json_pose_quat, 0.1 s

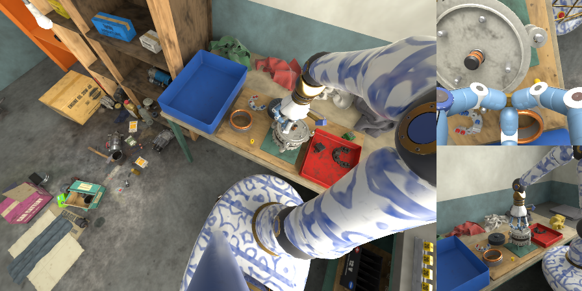R 395 119 169, 0 -1 -100, -68 74 0, 7, tips 0 -12 132, 10 5 133, -10 6 132. Base. Camera -8 179 711, 35 19 -91, 48 -88 0
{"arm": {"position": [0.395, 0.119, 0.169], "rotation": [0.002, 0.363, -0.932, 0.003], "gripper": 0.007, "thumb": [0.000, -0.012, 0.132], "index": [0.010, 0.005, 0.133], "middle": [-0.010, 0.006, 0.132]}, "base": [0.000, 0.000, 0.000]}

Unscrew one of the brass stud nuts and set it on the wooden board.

{"arm": {"position": [0.421, 0.145, 0.170], "rotation": [0.003, 0.162, -0.987, 0.003], "gripper": 0.000, "thumb": [0.000, -0.007, 0.128], "index": [0.004, 0.002, 0.129], "middle": [-0.004, 0.001, 0.127]}}
